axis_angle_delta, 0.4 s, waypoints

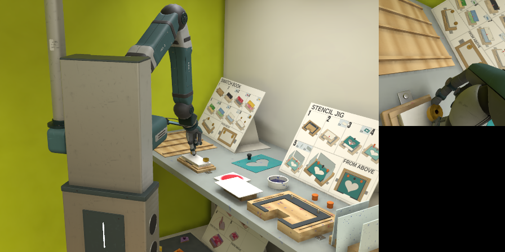R 518 -87 40, 0 0 -100, 97 -22 0, 5, tips 6 31 124, 24 59 125, 6 45 70. Base. Camera -1297 -591 683, 92 27 -27, 28 -96 0

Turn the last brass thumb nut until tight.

position: -0.1 0.0 0.1; rotation: -0.60 -0.03 -0.80 0.4; gripper: 0.0; thumb: 1.3 0.9 -0.3; index: -0.6 -0.9 -0.3; middle: 0.0 0.0 0.0
base: 0.0 0.0 0.1
